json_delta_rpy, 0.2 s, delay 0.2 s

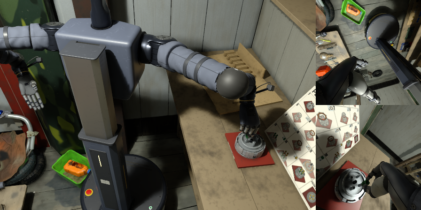R 30 -607 914, 0 0 -100, -93 -37 0, 5, tips 15 32 124, 16 60 125, 6 45 63, -10 43 56, -22 42 51. L 11 376 912, -63 -77 -9, -1 -11 99, 96, tips 15 12 123, 21 -106 124, 4 -106 125, -13 -107 122, -28 -104 102. Base. Camera -802 -437 1798, 70 19 -69, 25 -97 -1

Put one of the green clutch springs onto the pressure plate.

{"right": {"position": {"x": -0.2, "y": -0.2, "z": -9.5}, "grip": 0.00}}
